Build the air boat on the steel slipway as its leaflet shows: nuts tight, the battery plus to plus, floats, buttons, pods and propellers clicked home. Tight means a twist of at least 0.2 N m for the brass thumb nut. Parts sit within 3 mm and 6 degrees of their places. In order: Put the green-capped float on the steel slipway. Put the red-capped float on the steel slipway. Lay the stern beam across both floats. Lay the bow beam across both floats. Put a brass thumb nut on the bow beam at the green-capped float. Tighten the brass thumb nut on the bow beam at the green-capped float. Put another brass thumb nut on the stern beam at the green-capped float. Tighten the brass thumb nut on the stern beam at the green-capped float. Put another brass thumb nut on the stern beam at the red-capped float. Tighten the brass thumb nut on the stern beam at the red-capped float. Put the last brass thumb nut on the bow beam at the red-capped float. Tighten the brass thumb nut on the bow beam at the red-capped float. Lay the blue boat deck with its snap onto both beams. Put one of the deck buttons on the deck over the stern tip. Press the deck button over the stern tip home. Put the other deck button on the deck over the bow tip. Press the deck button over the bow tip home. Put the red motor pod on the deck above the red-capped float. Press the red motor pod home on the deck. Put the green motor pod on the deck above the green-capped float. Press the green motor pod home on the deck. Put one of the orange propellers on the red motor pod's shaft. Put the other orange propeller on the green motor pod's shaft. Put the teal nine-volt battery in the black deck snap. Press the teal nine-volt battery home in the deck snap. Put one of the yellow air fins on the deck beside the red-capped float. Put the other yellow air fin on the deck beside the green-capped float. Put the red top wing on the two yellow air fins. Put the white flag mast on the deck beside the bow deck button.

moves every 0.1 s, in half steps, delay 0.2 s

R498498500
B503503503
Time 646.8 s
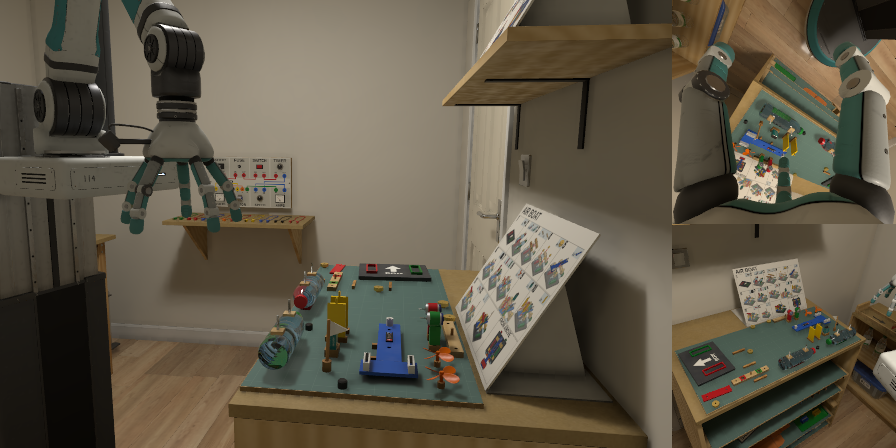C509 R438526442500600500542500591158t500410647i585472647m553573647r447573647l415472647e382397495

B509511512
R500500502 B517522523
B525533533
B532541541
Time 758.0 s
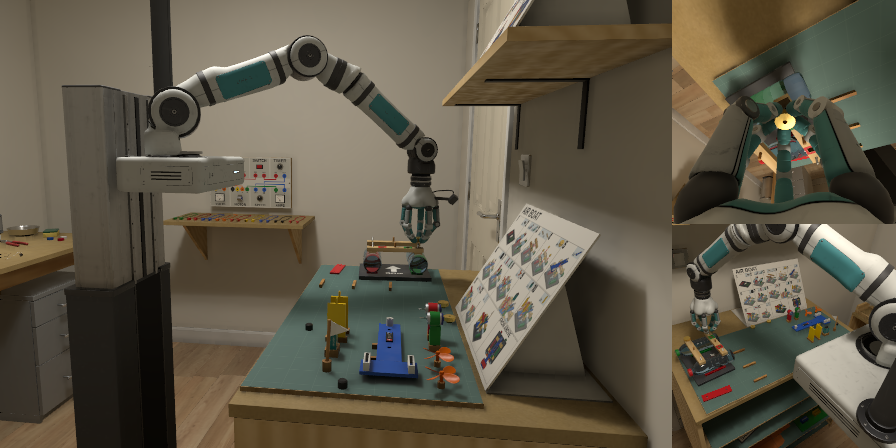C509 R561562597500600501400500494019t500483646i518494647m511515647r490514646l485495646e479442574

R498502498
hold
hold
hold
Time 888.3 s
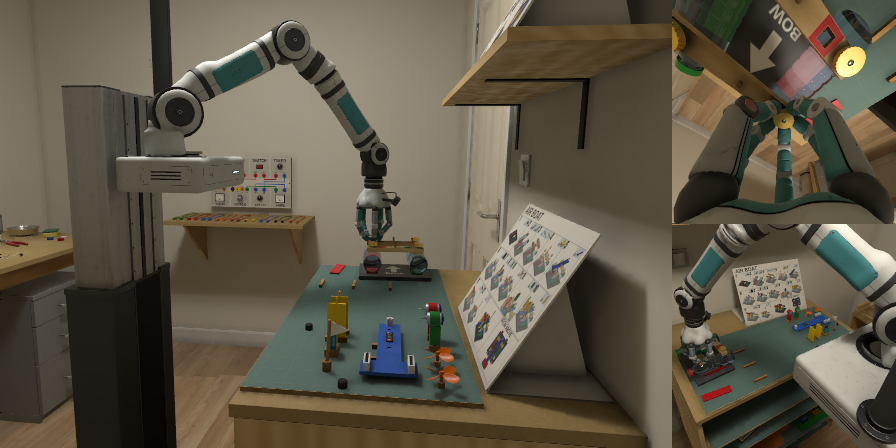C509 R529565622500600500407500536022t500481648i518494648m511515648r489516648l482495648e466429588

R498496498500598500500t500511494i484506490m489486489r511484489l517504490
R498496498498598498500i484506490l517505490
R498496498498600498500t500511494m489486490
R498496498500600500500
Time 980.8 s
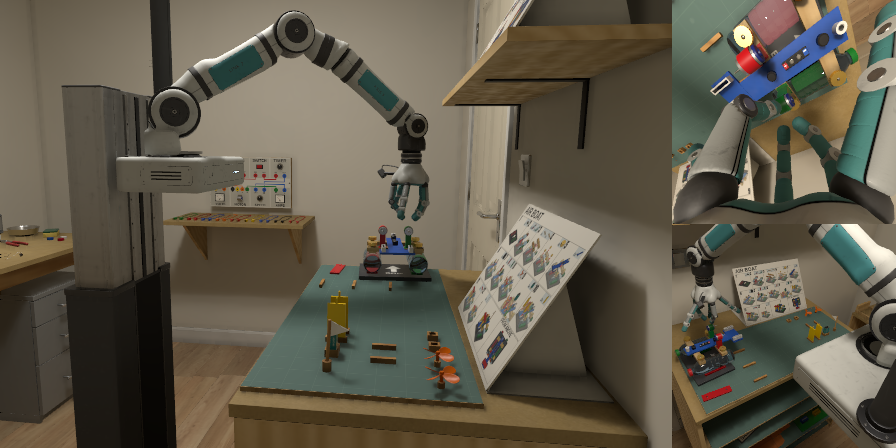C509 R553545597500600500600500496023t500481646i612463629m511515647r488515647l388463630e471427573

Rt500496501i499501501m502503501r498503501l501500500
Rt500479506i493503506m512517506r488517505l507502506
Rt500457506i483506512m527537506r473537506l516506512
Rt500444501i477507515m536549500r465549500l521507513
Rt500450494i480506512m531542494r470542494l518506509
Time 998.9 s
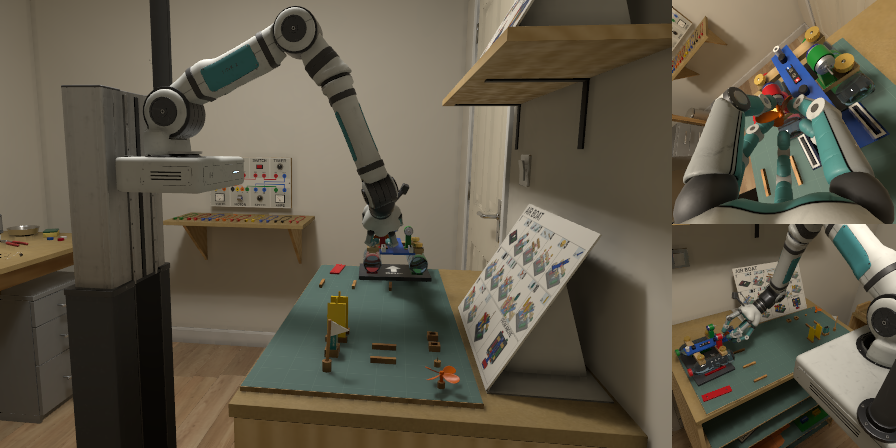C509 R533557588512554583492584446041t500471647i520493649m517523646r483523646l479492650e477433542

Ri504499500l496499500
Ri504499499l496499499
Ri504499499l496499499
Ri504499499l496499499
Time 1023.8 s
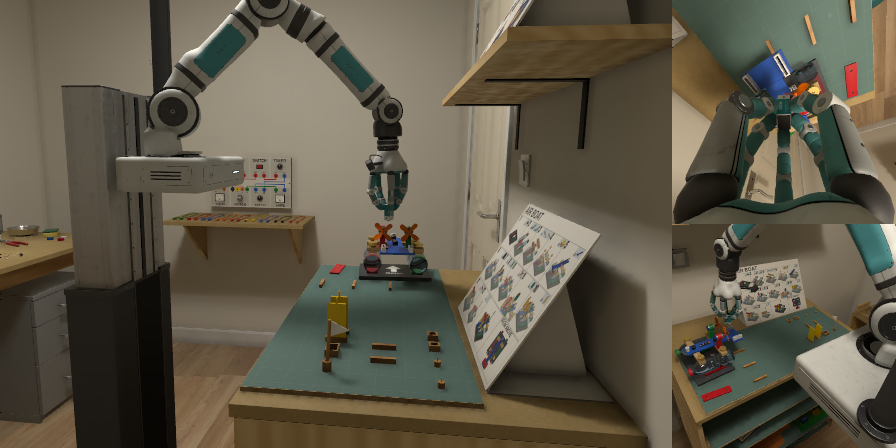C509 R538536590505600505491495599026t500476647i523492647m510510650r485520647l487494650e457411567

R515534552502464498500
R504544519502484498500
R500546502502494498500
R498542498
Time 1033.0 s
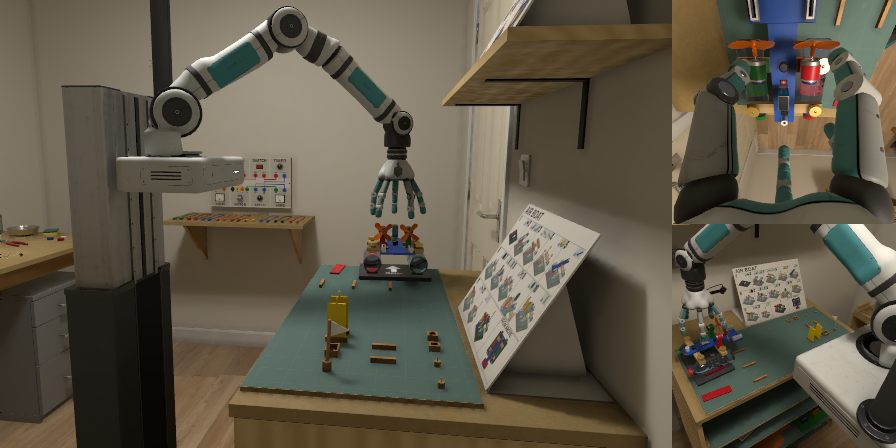C509 R545543609500600499448501586137t500421651i589471645m544561652r456561652l407470643e466423579

hold
R496498496502502500500t500503500m500500499r500499500
R490498477502518500500t500507500m497497500r503496500
R483498454500540500500t500510500m495494500r505494500
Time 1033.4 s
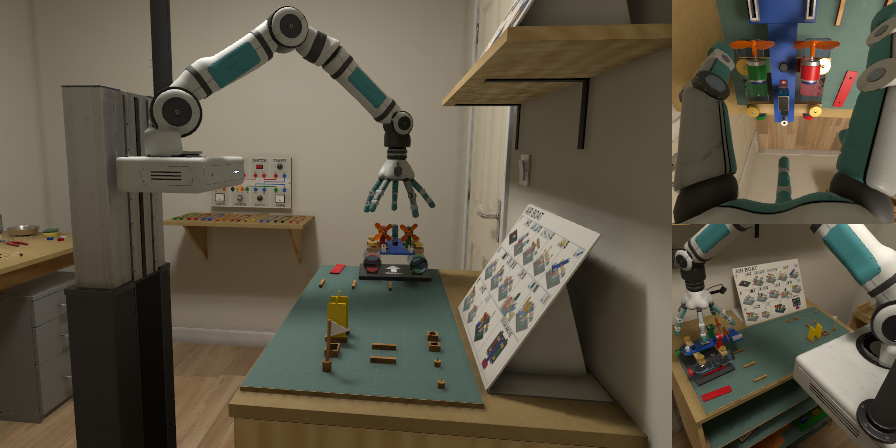C509 R545543609500600499448501586158t500409647i611464630m553572647r447572647l388464630e466423579

R473496431500560500500t500510500m494492500r506492500
R469498416500574500500t500509500m494491500r506492500
R467498410500578500500t500507500m494491500r506492500
R467498410500580500500t500505499m494491499r506492499
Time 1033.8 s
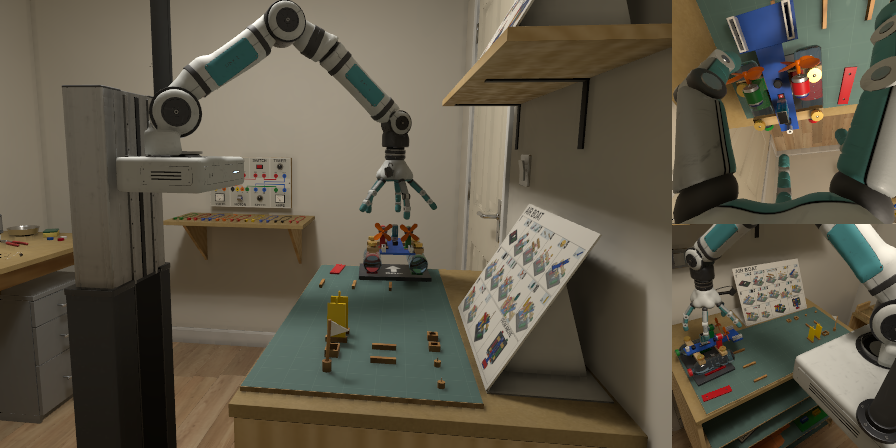C509 R542543601500600500474500596146t500420647i612463629m548566647r452566647l388463629e464419574

R467498410498580500500t500505499m494491499r506492499
R465498410498578500500t500506500m494491500r506491500
R465498412500578500500t500507500m494491500r506491500
R467498410500580500500t500508500m493491500r507491500
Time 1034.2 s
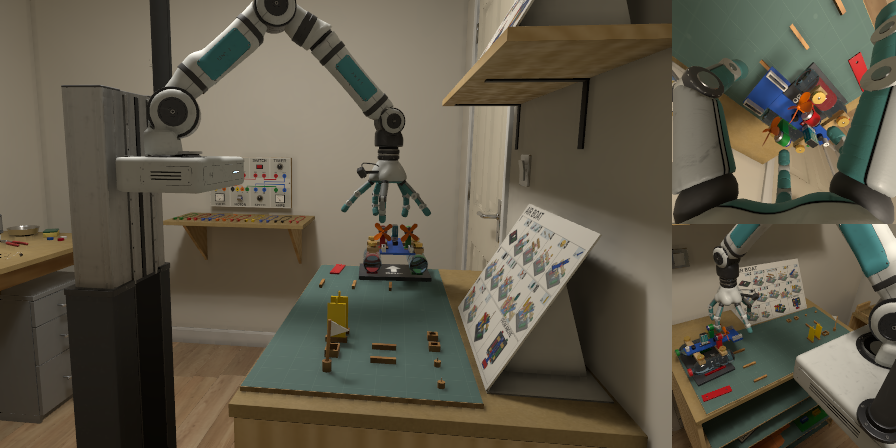C509 R535543581500600500534500594123t500428646i612463629m540555646r460556647l388463629e459413565

R467500410500580500500t500508500m493491500r507491500
R467500410500578500500t500508500m493491500r507491500
R467500410500578502500t500508500m493490500r507490500
R467500410498580502500t500508500m493490500r507490500
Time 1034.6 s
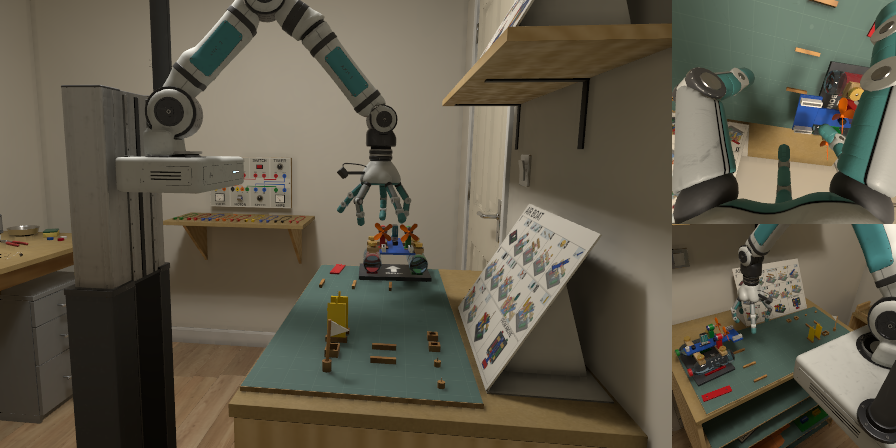C509 R528543562500600500581500558100t500437646i612463629m532544646r467545647l388463629e455408557

R467500412498580500500t500509500m493491500r507490500
R465502412500580500500t500510500m493491500r507490500
R465504410500578500500t500511500m493491500r507490500
R467504410498578500500t500511500m493490500r507490500
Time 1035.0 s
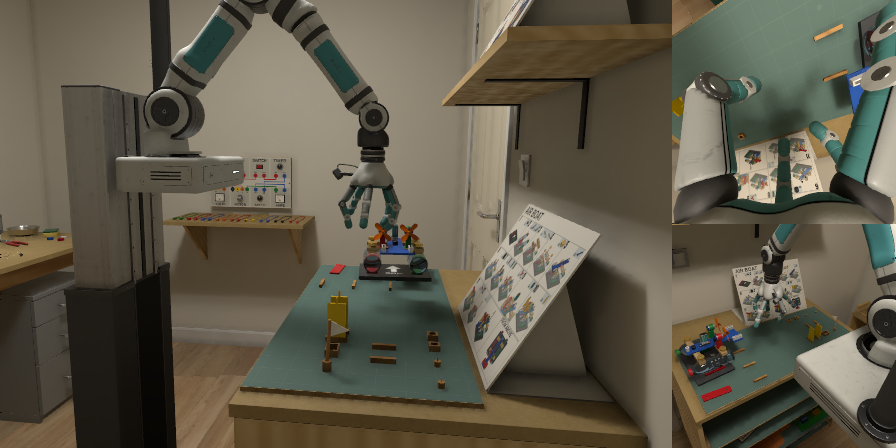C509 R521544543500600500600500502074t500447647i612463629m524533646r476534647l388463629e452406549

R467506412498580500500t500511500m493490500r507490500
R467508412500580500500t500511500m493490500r507491500
R467512410500578500500t500511500m497496500r504495500
R467514410498578500500t500511500m497496500r504495500
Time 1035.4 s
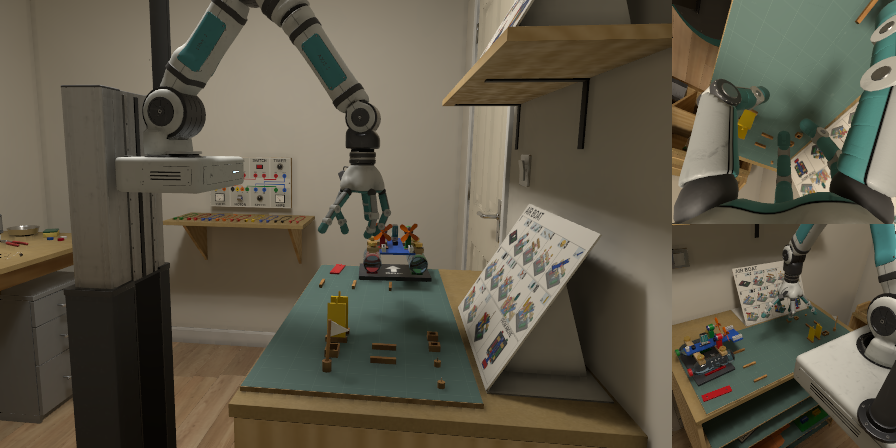C509 R514545523500600500583500444047t500461647i612463629m516523647r484522647l388463629e449405540

R467520412498580500500t500511500m498497500
R469528414500578500500t500504500m499498499r501498499
R472542425500570500500t500504498i500500501m496495498r503495498l501501502
R478552439498560500500t500502500m499499500r500500499l499500500
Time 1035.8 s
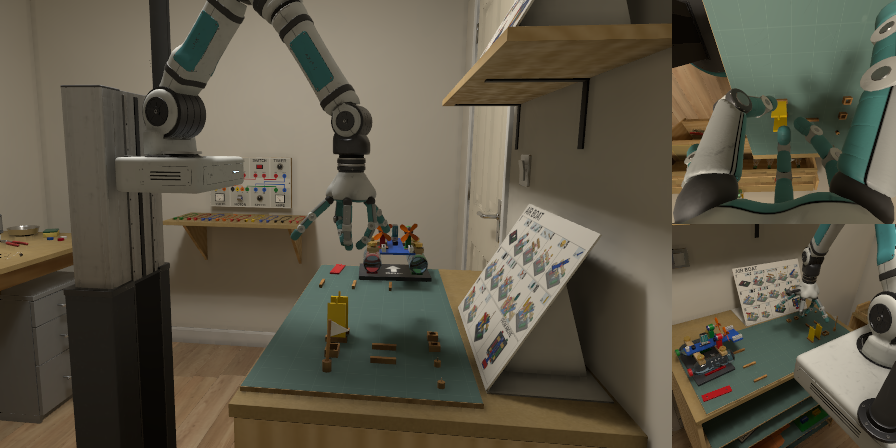C509 R507548504500600500536500407028t500475647i612463629m512517647r489516647l388463629e448407531

R486550464498542500500t500501500r501500500
R492538485498526500500t500504498i498501502m498498498r502497498l502501501
R496520496498512500500t500501500i500500499m501501500r499501500l501500500
R498506500i501500499l499500499
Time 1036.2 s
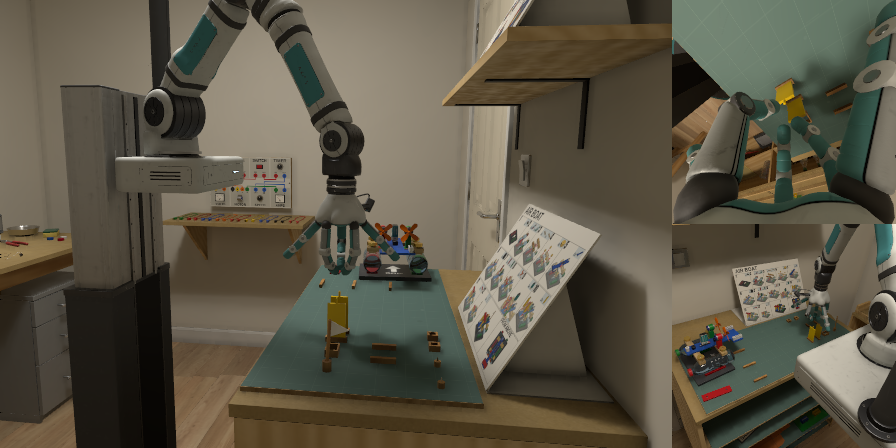C509 R502559491500600500492500400022t500478646i613463629m510514646r490514646l387463629e452413522

Rt500502499i499500500m499498499r501498499l497499498
Rt500508496i496501504m495493497r505494497l500500499
Rt500511494i494502505m493491495r506491495l504501503
Rt500508496i494502505m495493496l506502505
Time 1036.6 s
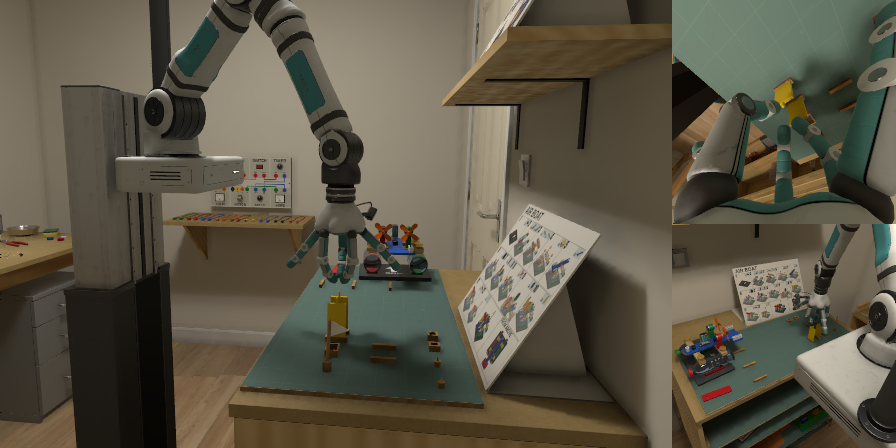C509 R502562490500600500487500401021t500480646i612464629m510514646r490514646l390464632e453415520

R498500502t500493504i504499497m504506503r496506503l496498496
Rt500492506l494498495
hold
hold
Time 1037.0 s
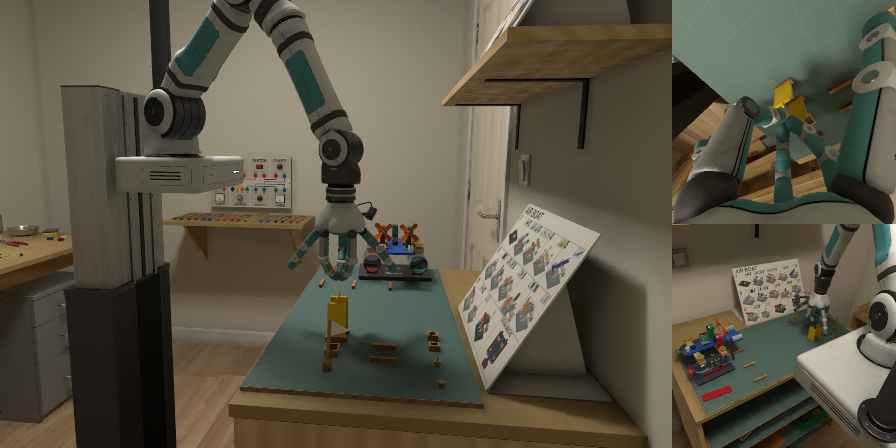C509 R502562490500600499487499401006t500488642i608465634m507508643r493508643l393465635e453415521

hold
R498520500502500500500
R498542500
R498548500
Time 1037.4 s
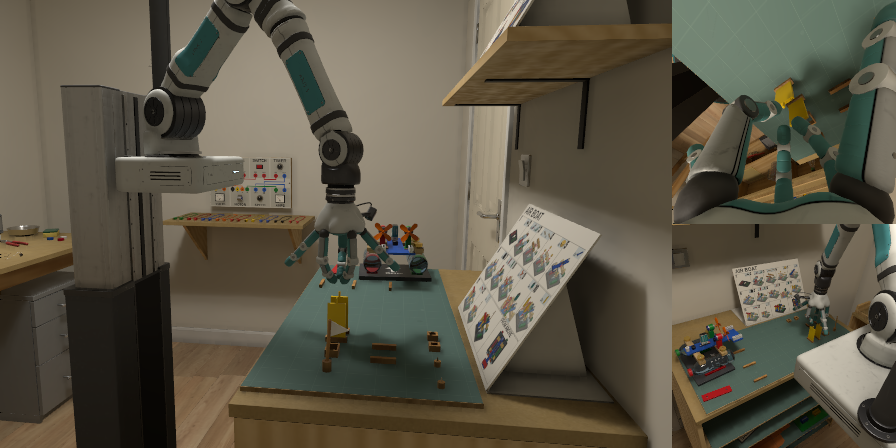C509 R502562491500600499487499401021t500481647i612464630m511515646r489515646l387463629e453415521

R498540500
R498530500
R498522500
hold
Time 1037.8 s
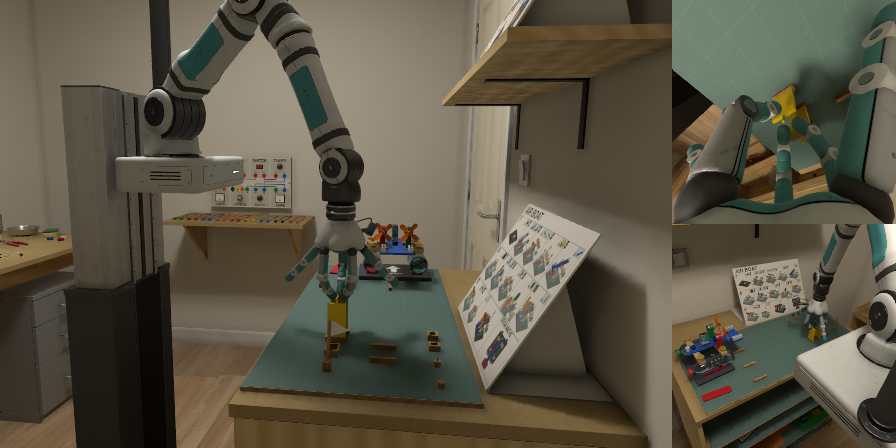C509 R502571490500600500487500401021t500481647i612464630m511515646r489515646l387463629e458421517

R498502500
hold
hold
Rt500504500m498498500r502498500
Rt500505500m497496500r503497500
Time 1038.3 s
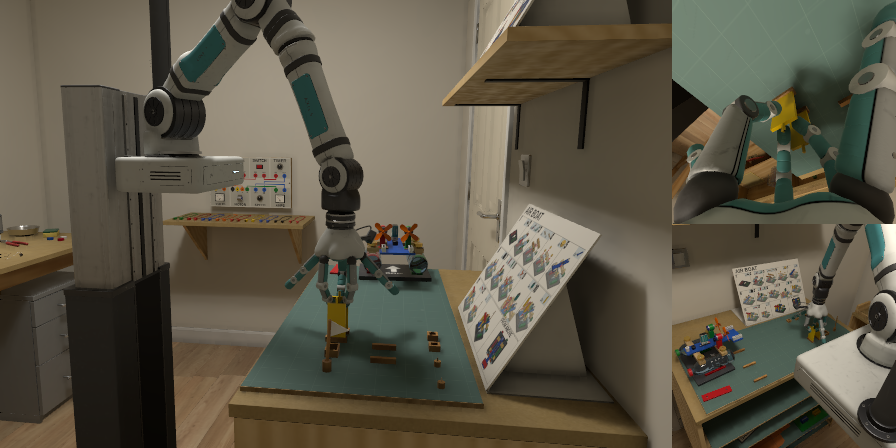C509 R502575490500600500487500401021t500481647i612464630m511515646r489515646l387463629e460423516

Rt500505500
Rt500505500m497496500r503496500
Rt500505500m497496500r502496500
Rt500505500m497496500r502496500
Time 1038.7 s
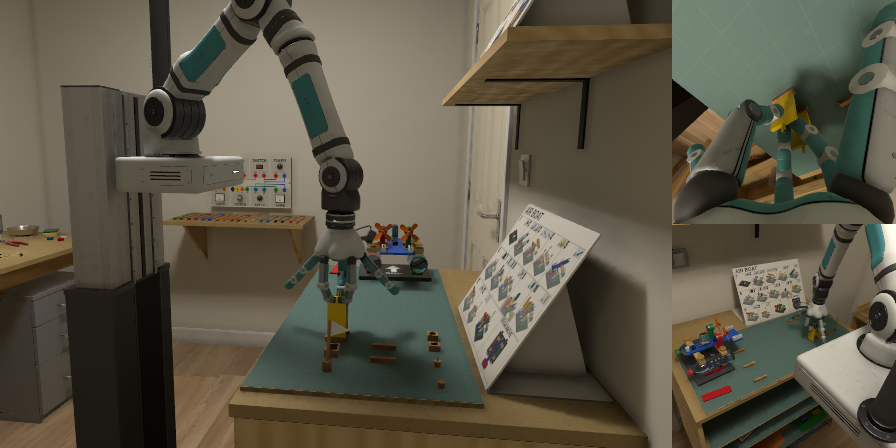C509 R502575490500600500487500401012t500487647i612464630m508511647r492512646l387463629e460423516

Rt500506500m497495500r503496500
Rt500501500m499498500r504496500
Rt500505496i500500499m497496496r503496497
Rt500510493i498501502m494492493r506493494l503501503
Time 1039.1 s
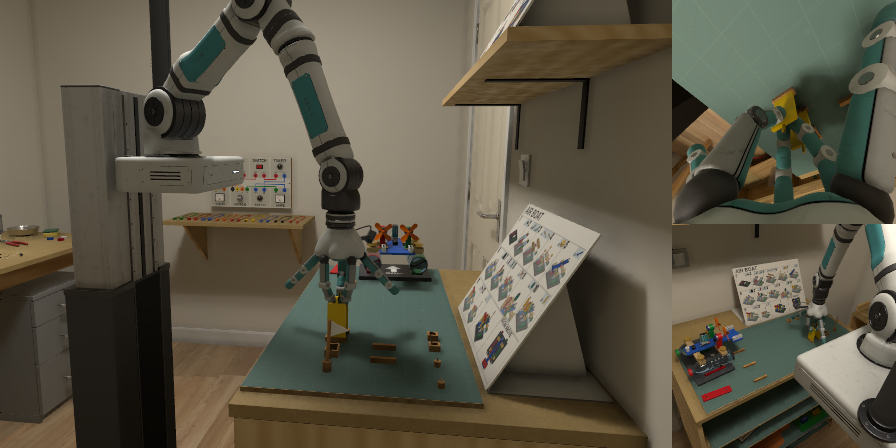C509 R502574490500600500487500401005t500491648i612464630m507509648r493509648l387463629e460423516

Rt500515490i495502504m492490492r507491492l507502506
Ri494502505l507503506
R498490500t500513492i493502505l507502505
R498478500i494502505l506502505
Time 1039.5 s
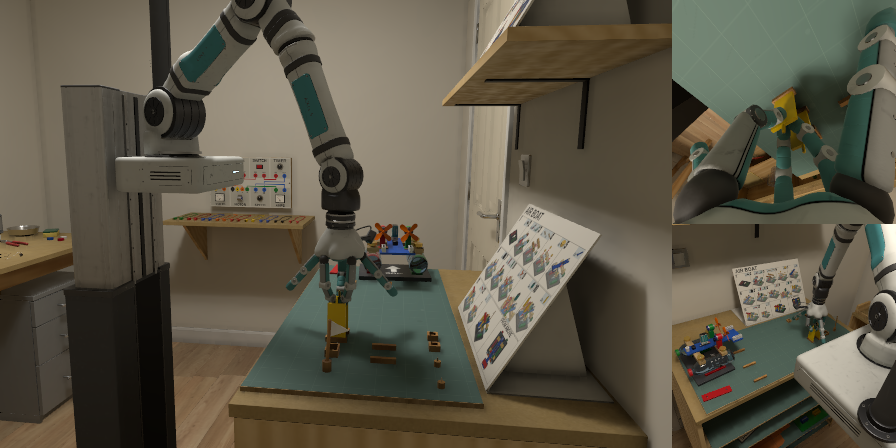C509 R502575490500600500487500401003t500492646i607465634m506508646r494508646l391465633e460423516

R498464502500498500500i494502504l506502504
R498452504502494500500i494502504l506502504
R502434514502484500500i497501502l505502503
R511414531500474500500i496501502l506502504
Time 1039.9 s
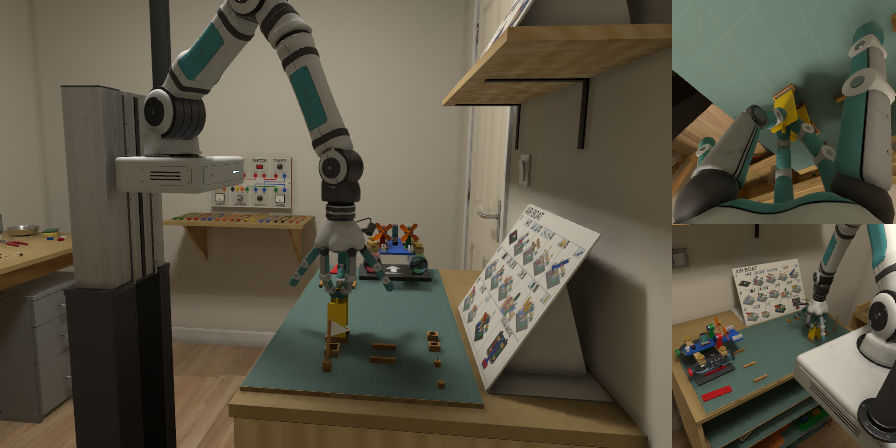C509 R502569491500600500488500401003t500492646i600468640m506508646r494508646l399467639e458420518

R520410560498462500500l506502504
R528424592500450500500
R536446613500442500500i497501502l502501501
R541464619500438500500i496501502
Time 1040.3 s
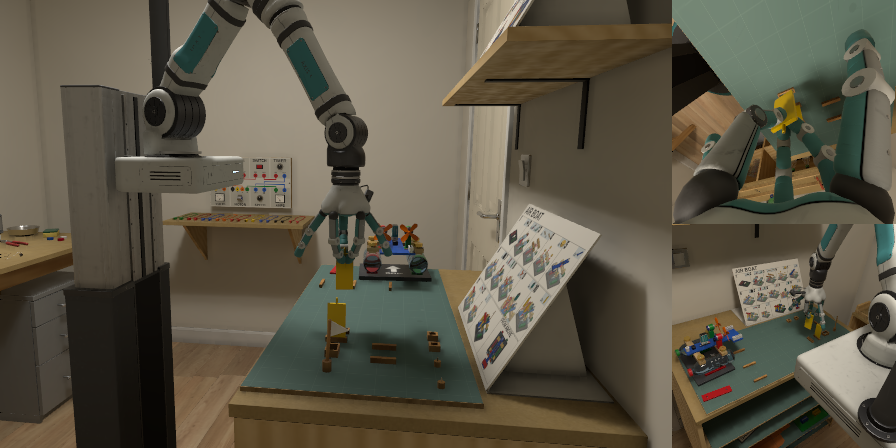C509 R505552500500600500512500401003t500492646i595469643m506508646r494508646l406469643e450410527

R541476623502438502500
R541484623502438500500
R541490623502438500500i499500500m494490493l501500500
R541492623500436500500i499501500
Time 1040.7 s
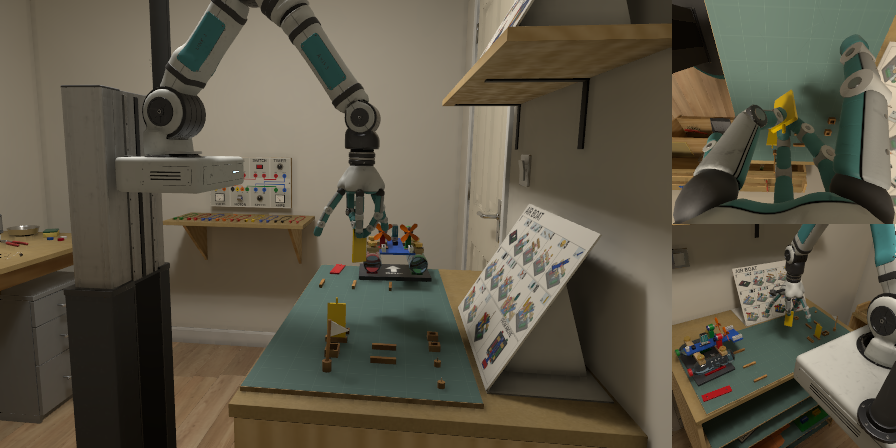C509 R515544527499600500555500417003t500492646i591470645m506508646r494508646l407470644e449405540

R541494623500436500500i498501500m494490494l502500501
R541496623502436498500l503501501
R539498619502440498500
R536498613502444500500
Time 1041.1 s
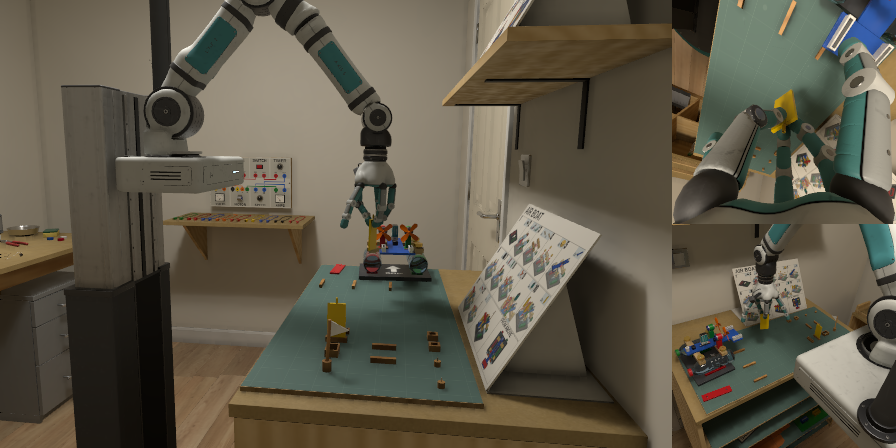C509 R525543554499600498588500452003t500492646i589471645m506508647r494508646l409470644e453407552

R529502590502454500500
R518508558502468498500
R509506529502482498500
R501502510
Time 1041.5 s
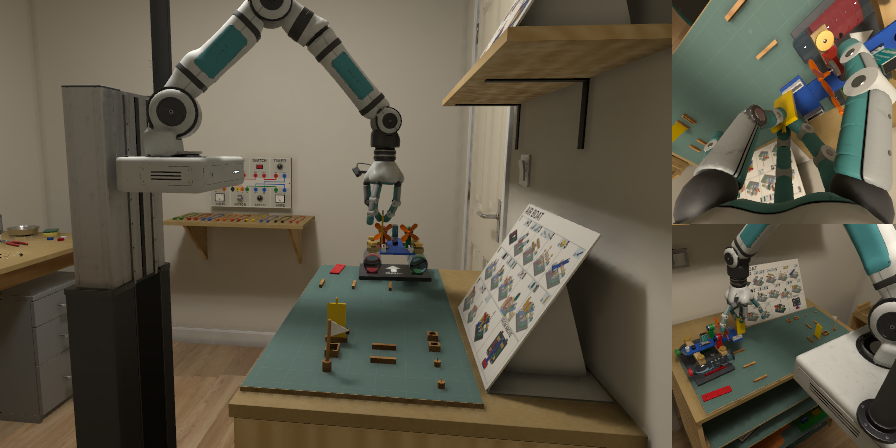C509 R533544576500600499599500489003t500492646i589471645m506507647r494508646l411471645e458411563

R500498500
hold
hold
hold
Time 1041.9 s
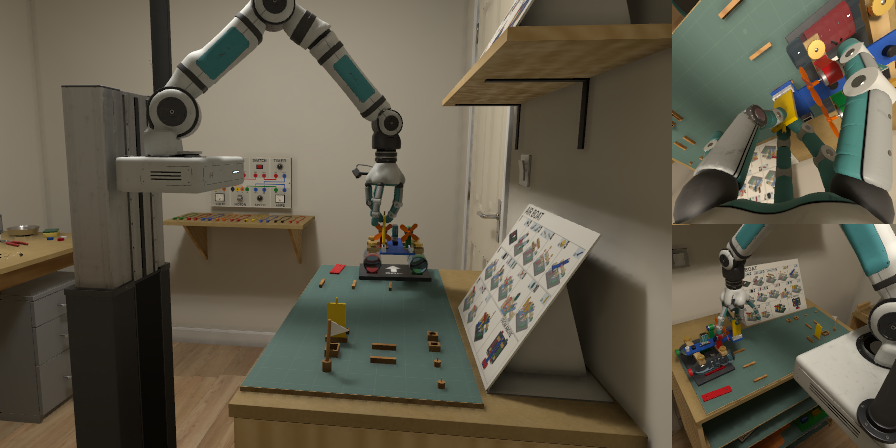C509 R534545579500600499600500494003t500492646i589471645m506507647r494508646l411471645e460413565

hold
R496498496
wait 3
R498498496502502498500
R496500496504504498500
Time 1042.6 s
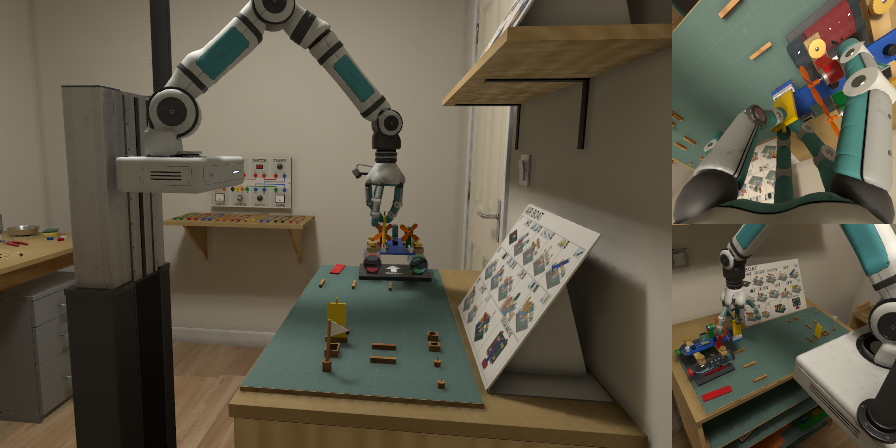C509 R533545579500600499600500494003t500492646i589471645m506507647r494508646l411471645e460413564

R496502498
R496504498
R498506500
R498506498
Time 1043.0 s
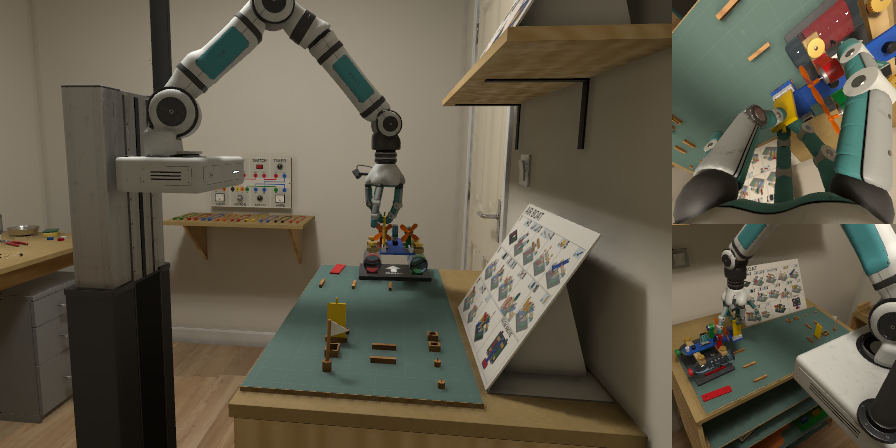C509 R533545578501600501600499492003t500492646i589471645m506507647r494508646l411471645e460413564

R498504498
R496502498
hold
hold
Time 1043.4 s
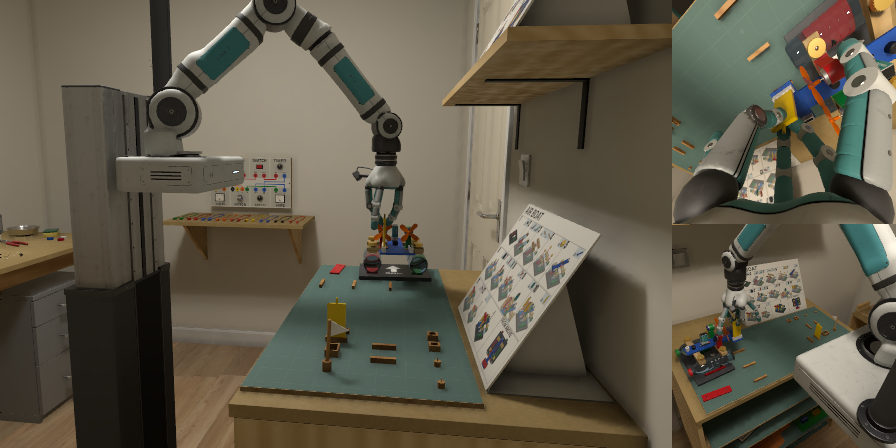C509 R534546578501600501600499492003t500492646i589471645m506507647r494508646l411471645e460413564

R498502500
hold
R496500498
R498490498
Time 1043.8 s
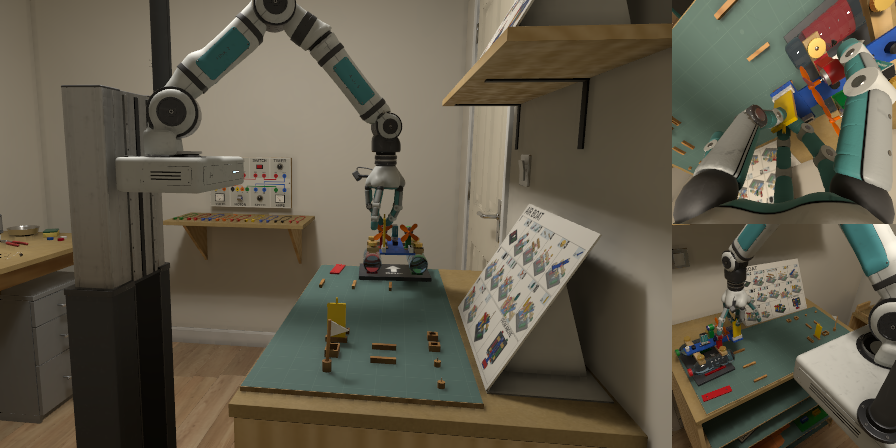C509 R533547578501600501600499492003t500492646i589471645m506507647r494508646l411471645e460413564

R498482498
R496486498
R496494498
hold
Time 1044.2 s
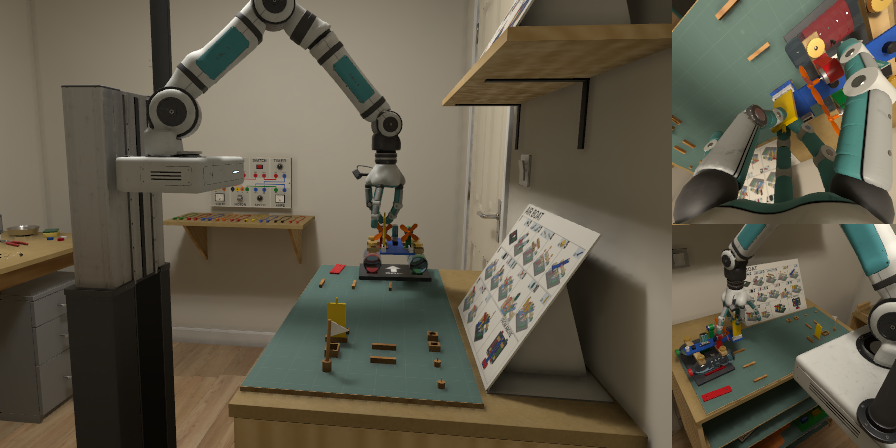C509 R534545578501600501600499492003t500492646i589471645m506507647r494508646l411471645e460413564

hold
R498498498498502498500
R498498500496502496500
R496500500
R496504498
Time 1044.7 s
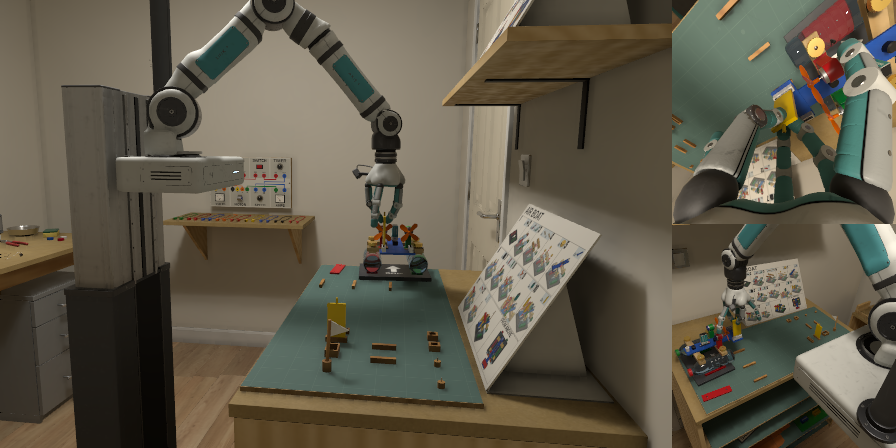C509 R534545578501600501600499492003t500492646i589471645m506507647r494508646l411471645e459412564

R498506496m495490494r506490493
R498506498
R498504498
hold
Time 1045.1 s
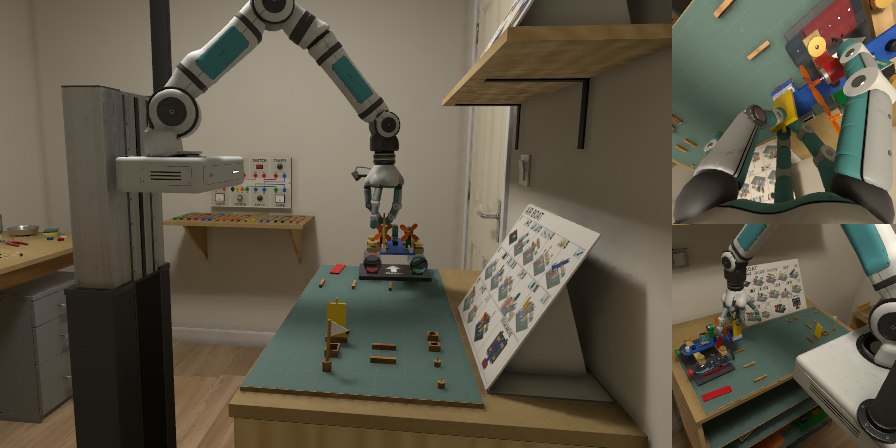C509 R533546578502600500600498491003t500492646i589471645m506507647r494508646l411471645e459413564

R498502498
hold
hold
hold
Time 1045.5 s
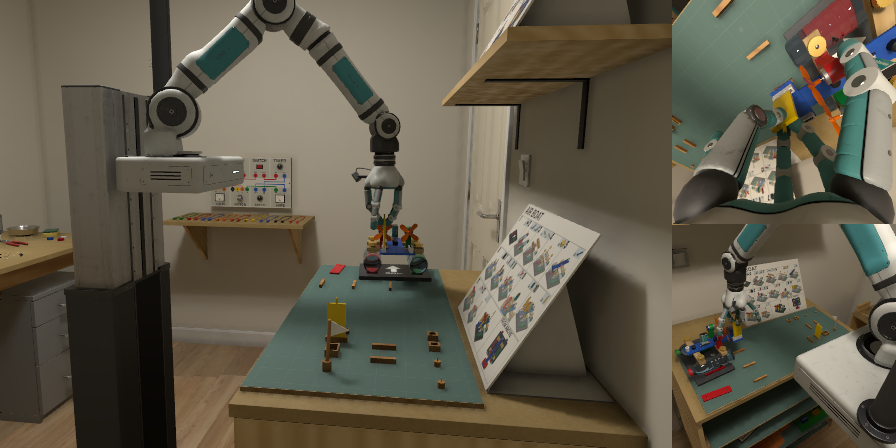C509 R534547578503600500600497491003t500492646i589471645m507507647r494508646l411471645e460413564

R496492498
R496486498
R496488498
hold
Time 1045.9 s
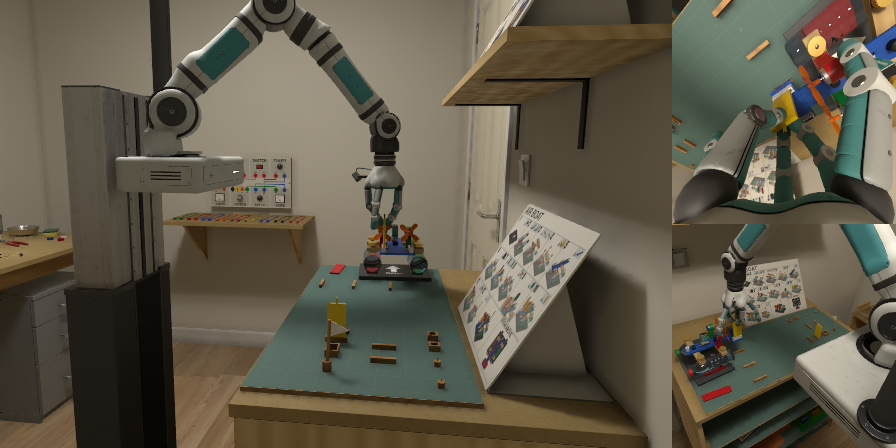C509 R534546578502600500600497491003t500492646i589471645m507507647r494508646l411471645e460413564

hold
hold
R500498498504500500500
R500498498508500503500
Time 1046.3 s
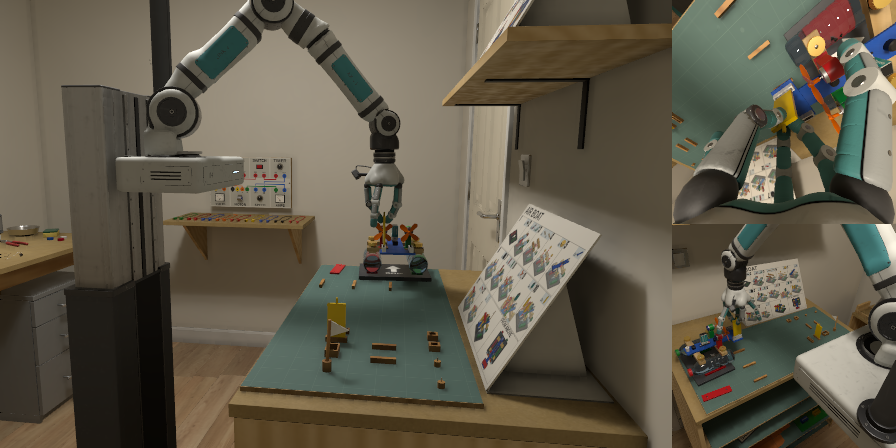C509 R533545578503600500600497491003t500492646i589471645m507507647r494508646l411471645e459412564

R498500496
R498504498
R498506498
R498504500
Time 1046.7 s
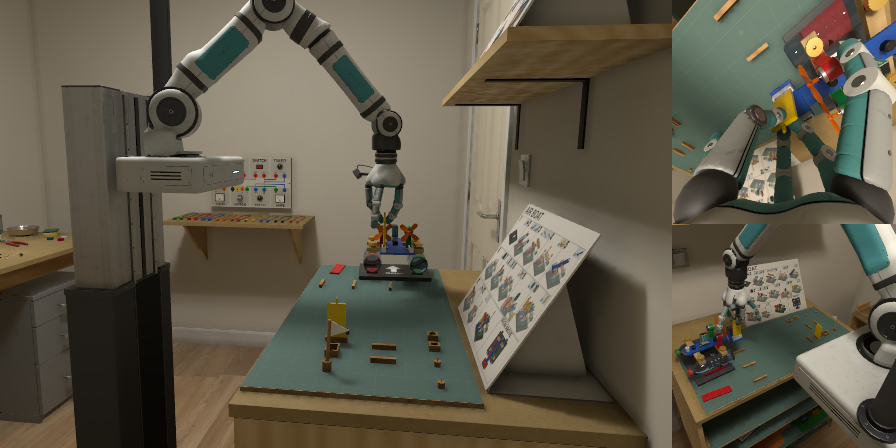C509 R534545578501600503600499491003t500492646i589471645m507507647r494508646l411471645e460413563

R496504498
hold
R496502498
hold
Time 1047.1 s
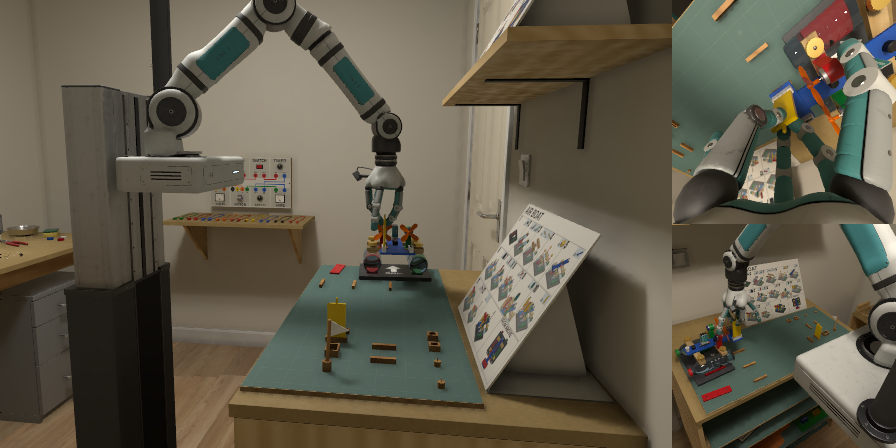C509 R534547578501600503600499491003t500492646i589471645m507507647r494508646l411471645e460413563

hold
Rt501514492r505491494
R498498498
R498506498
R498514498
R498512498
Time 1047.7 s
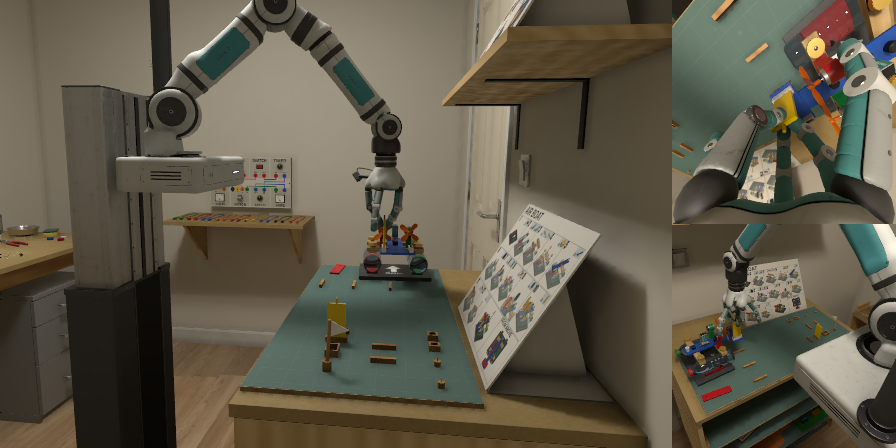C509 R534547578501600503600499491003t500492647i589471645m507507647r494508646l411471645e460413564

hold
hold
hold
Rt501507496m498495497r503495497
